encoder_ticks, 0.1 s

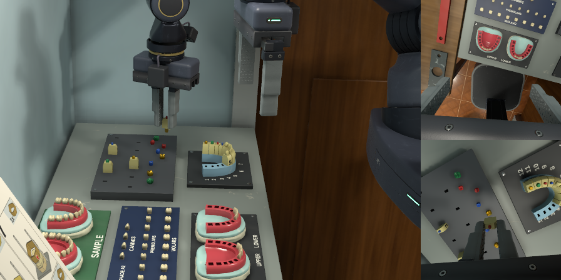R joints -8 43 -18 89 -11 48 123, 523 -253 94, 0 0 -100, -85 53 0, 16. L joints -29 26 -7 90 -16 73 29, 451 96 275, 0 0 -100, 0 -100 0, 110. Torso joints 519. Base. Camera 686 934 580, -19 -90 -40, -98 19 4
1963,2532,1846,3058,1925,2598,3451,16,1714,2340,1967,3076,1864,2877,2374,110,519,0,0,2048

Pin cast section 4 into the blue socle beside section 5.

1864,2497,1775,3177,1964,2537,3673,14,1715,2340,1967,3076,1864,2877,2374,110,519,0,0,2048
